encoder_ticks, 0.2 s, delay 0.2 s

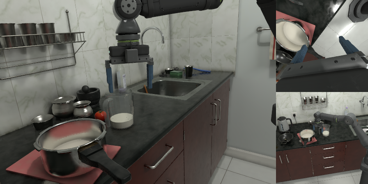R joints -4 48 46 0 83 87, 717 43 378, 4 0 -100, -99 -11 -4, 110. Camera 769 630 528, -12 -95 -28, -99 15 -8
2008,2595,2576,2048,2994,3043,110

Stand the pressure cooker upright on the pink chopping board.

2008,2594,2578,2048,2996,3043,110
